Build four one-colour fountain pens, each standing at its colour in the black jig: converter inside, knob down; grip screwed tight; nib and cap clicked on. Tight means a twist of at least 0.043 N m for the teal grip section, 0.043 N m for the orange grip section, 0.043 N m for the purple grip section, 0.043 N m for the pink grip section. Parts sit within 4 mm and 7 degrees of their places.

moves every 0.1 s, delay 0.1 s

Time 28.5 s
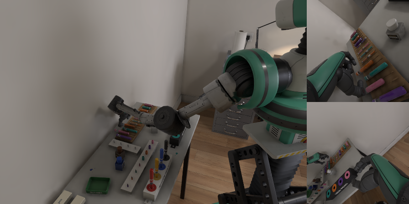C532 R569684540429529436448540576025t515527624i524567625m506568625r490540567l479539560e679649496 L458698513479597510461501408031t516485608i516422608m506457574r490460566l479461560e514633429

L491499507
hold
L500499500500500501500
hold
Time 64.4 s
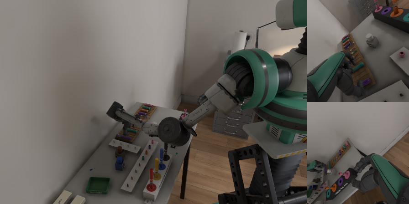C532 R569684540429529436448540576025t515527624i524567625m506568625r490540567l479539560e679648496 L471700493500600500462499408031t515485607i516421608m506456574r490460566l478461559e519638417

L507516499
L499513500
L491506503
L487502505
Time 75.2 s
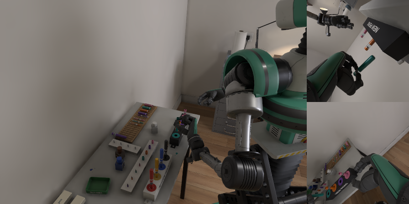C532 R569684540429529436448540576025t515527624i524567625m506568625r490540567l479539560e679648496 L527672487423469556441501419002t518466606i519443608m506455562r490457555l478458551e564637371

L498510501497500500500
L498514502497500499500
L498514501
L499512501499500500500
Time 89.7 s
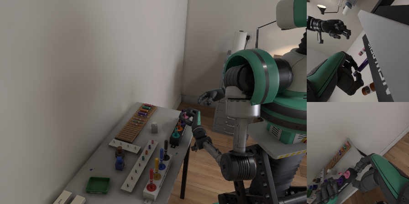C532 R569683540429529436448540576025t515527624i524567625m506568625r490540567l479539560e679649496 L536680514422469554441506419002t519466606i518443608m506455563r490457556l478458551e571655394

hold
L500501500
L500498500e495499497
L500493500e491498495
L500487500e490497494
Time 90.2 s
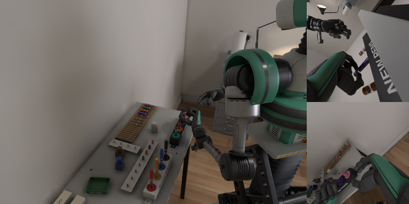C532 R569684540429529436448540576025t515527624i524567625m506568625r490540567l479539560e679648496 L536680514422469555441506419002t520466606i519443608m506455563r490457556l478458551e570654394

L500484500e491496493
L501485500e494496494
L501488500
L500492500
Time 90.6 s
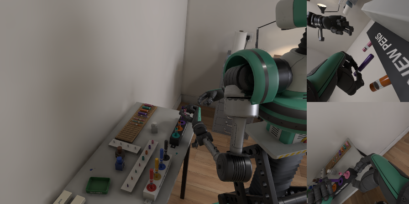C532 R569683540429529436448540576025t515527624i524567625m506568625r490540567l479539560e679648497 L536674515422469555441506419002t520466606i519443608m506455563r490457556l478458551e566653391

L500496500t500490495i502510494
hold
hold
hold
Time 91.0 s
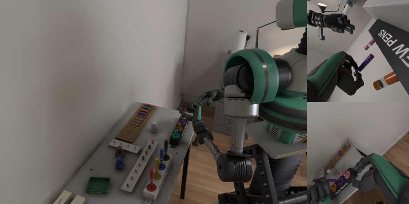C532 R569684540429529436448540576025t515527624i524567625m506568625r490540567l479539560e679648496 L536672515422469555441506419002t519466606i519443608m506455563r490457556l478458551e567652390

L500500499499500500500
L499500498498500501500
L499500498496500502500
L499500498496500503500
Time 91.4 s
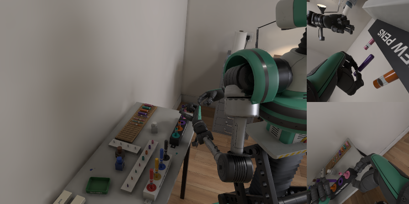C532 R569684540429529436448540576025t515527624i524567625m506568625r490540567l479539560e679648496 L536672514422469555441504419002t519466606i519443608m506455563r490457556l478458551e567652390

L500500498497500502500
hold
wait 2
L500502501499500500500
L500505501498500501500t499491496
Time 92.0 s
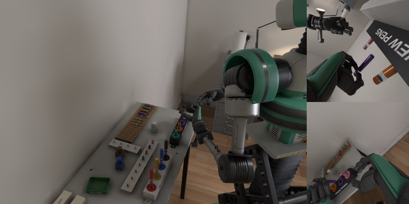C532 R569684540429529436448540576025t515527624i524567625m506568625r490540567l479539560e679648496 L536672514423470556441499419002t519466606i519443608m506455563r490457556l478458551e567651389

L501510502497500502500
L501514502496500502500
L501514502496500502500
L501512501
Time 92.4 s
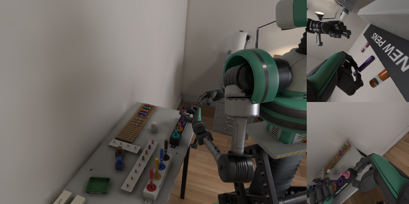C532 R569684540429529436448540576025t515527624i524567625m506568625r490540567l479539560e679648496 L536676514424470557441495419002t517466606i519443608m506455563r490457556l478458551e567652390

L501509500
L500507500
L500504500
L500504500
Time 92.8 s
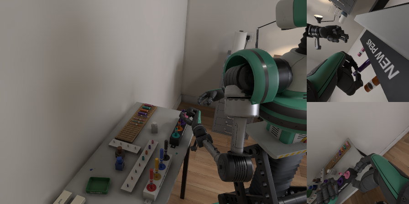C532 R569683540429529436448540576025t515527624i524567625m506568625r490540567l479539560e679648496 L536680515424470558441493419002t517466606i519443608m506455563r490457556l478458551e567653391

hold
hold
hold
L500500499
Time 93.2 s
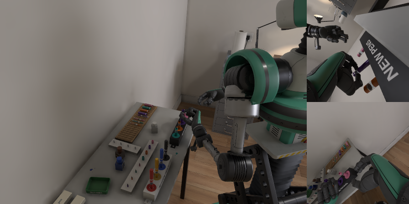C532 R569683540429529436448540576025t515527624i524567625m506568625r490540567l479539560e679648496 L536680515424470558441493419002t516466606i518443608m506455563r490457556l478458551e567653392

L500497499t503491496
L500492499
L500487500
L500484501
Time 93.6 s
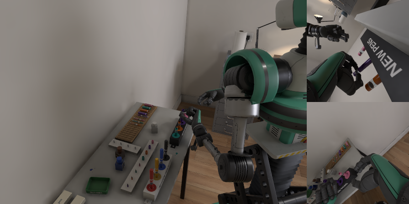C532 R569684540429529436448540576025t515527624i524567625m506568625r490540567l479539560e679648496 L536678515424471558441492419002t518466606i519443608m506455563r490457556l478458551e567653391

L500485501
L500488500
L500492500
hold
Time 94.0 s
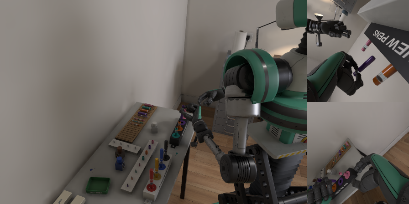C532 R569683540429529436448540576025t515527624i524567625m506568625r490540567l479539560e679648496 L536673515424471558441492419002t518466606i519443608m506455563r490457556l478458551e569652389

hold
hold
L501502500
L500505500501500499500
L500509500502500497500
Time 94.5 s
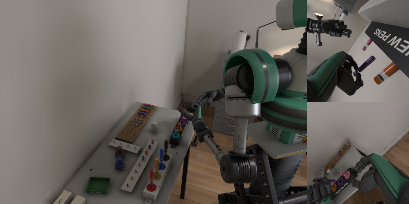C532 R569684540429529436448540576025t515527624i524567625m506568625r490540567l479539560e679648496 L536673515424470558441492419002t518466606i519443608m506455563r490457556l478458551e569652389

L500512500502500496500
L500513500501500497500
L500512500501500498500e495502504
L500509500e495502503
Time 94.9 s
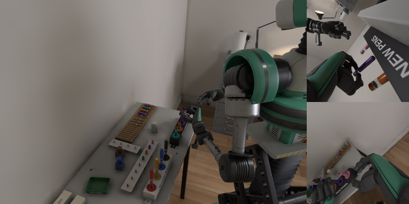C532 R569684540429529436448540576025t515527624i524567625m506568625r490540567l479539560e679648496 L536677515423473557441497419002t518466606i519443608m506455563r490457556l478458551e568653390

L500507500e497501503
L500505500e499501502
L500503500e500500501
hold
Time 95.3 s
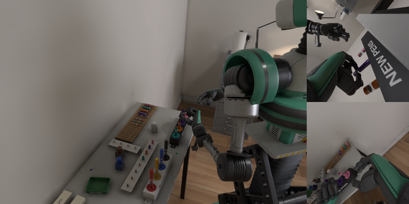C532 R569683540429529436448540576025t515527624i524567625m506568625r490540567l479539560e679648496 L536681515423473557441498419002t518466606i519443608m506455563r490457556l478458551e567653392

hold
hold
L501503500
L501508500
L501513500500500501500
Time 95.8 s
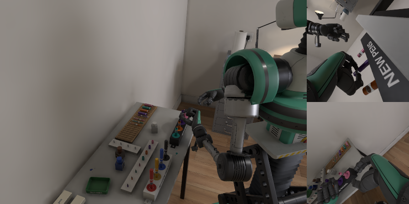C532 R569684540429529436448540576025t515527624i524567625m506568625r490540567l479539560e679648496 L536681515423473557441498419002t518466606i519443608m506455563r490457556l478458551e567653392

L500516500
L500514500500500501500
L500510500
hold
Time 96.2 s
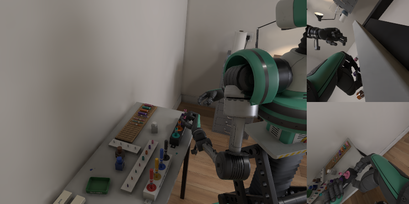C532 R569684540429529436448540576025t515527624i524567625m506568625r490540567l479539560e679648496 L537687515423472557441497419002t518466606i519443608m506455563r490457556l478458551e566654395

hold
hold
Lt501495498i501505497
Lt500499500i500501500
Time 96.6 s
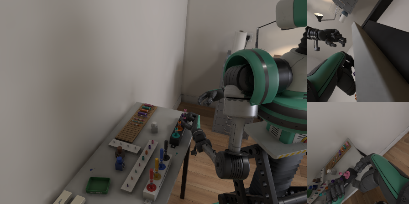C532 R569684540429529436448540576025t515527624i524567625m506568625r490540567l479539560e679648496 L537688515423472557441497419002t518466606i519443608m506455563r490457556l478458551e566655395

Lt500501500i500499500
Lt500502500i500499500
Lt500503499i500498499
Lt500503500i500498499
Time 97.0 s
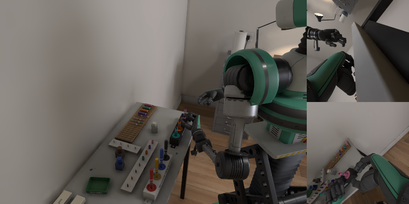C532 R569684540429529436448540576025t515527624i524567625m506568625r490540567l479539560e679648496 L537688515423472557441497419005t518468607i518441608m506455563r490457556l478458551e566655395

Lt499507501i499492500m500501504r500501502l500502503
Lt499504500i499493500m500501506r500502506l500501503
Lt499501500m500500506r500501505l501502506
Lm500500506r500501503l500500504
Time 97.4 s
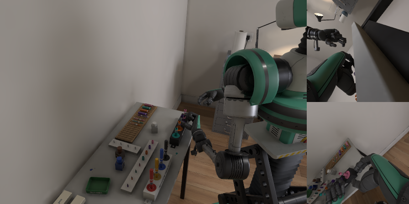C532 R569684540429529436448540576025t515527624i524567625m506568625r490540567l479539560e679648496 L537688515423472557441497419014t517474607i517434608m506456567r490459560l478459553e566655395

Lt500499500m500500506r500500502l500500503
Lr500500502l500500502
Lr500500502
L500499500r500500502
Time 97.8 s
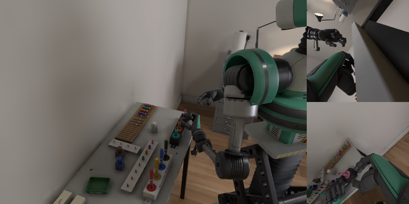C532 R569684540429529436448540576025t515527624i524567625m506568625r490540567l479539560e679648496 L537688515423472557441497419013t517472607i517433608m506456574r490459563l478460558e566655395

L500494500r500500502l501500501
L500488500
L500482500
L500477500r500501501l500501501
